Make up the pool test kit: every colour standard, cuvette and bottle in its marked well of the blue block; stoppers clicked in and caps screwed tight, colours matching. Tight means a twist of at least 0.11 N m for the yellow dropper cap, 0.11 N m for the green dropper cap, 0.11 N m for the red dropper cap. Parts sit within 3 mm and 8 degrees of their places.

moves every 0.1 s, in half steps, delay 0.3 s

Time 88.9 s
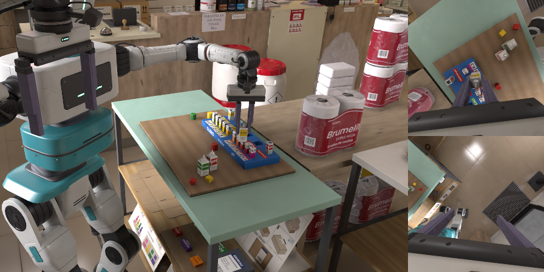C527 R435585431500600500451500413128e368547444 L541663585500600499400500493029e492604642

L506504617502482501500
L507506615502482501500
L506516613502482501500
L505528604500484500500
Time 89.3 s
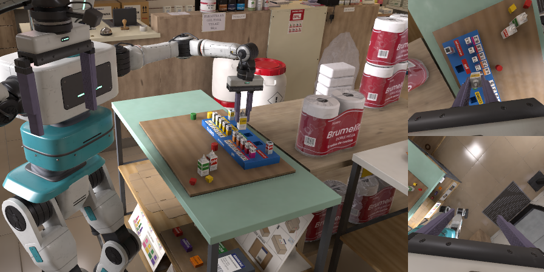C527 R435585431500600500451500413128e368547444 L543664611500600499402500479029e482605655

L504544576501486498500
L503554546503488499500
L501544522
L502526505
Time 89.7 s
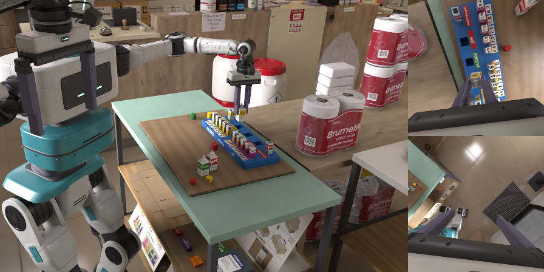C527 R435585431500600500451500413128e368547444 L544667635499600499406499466029e474605662

hold
L499502497
hold
L500500500
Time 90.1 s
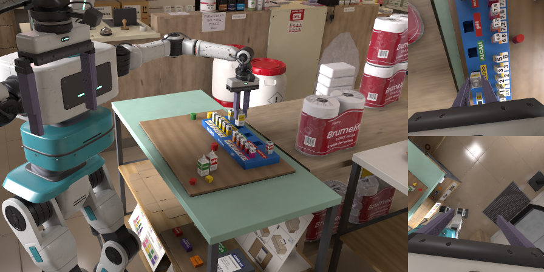C527 R436585431500600500451500413128e368547444 L544676642500600500408500461029e473606663

hold
L500504500
L500510500498500499500
L500518500
L500524500
